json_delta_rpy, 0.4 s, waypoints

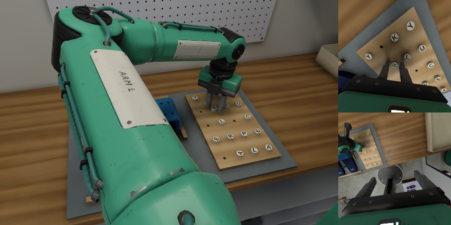R 489 -186 399, 0 0 -100, 0 -100 0, 110. L 629 62 36, -1 0 -100, -63 -78 0, 28. Camera 75 304 565, 71 -13 -69, -15 -99 3

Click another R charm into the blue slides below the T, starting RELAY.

{"right": {"position": {"x": 0.1, "y": -0.2, "z": -0.1}, "rotation": {"roll": 0.0, "pitch": -0.1, "yaw": 0.0}}, "left": {"position": {"x": 0.2, "y": 0.0, "z": 1.0}, "grip": 0.00}}
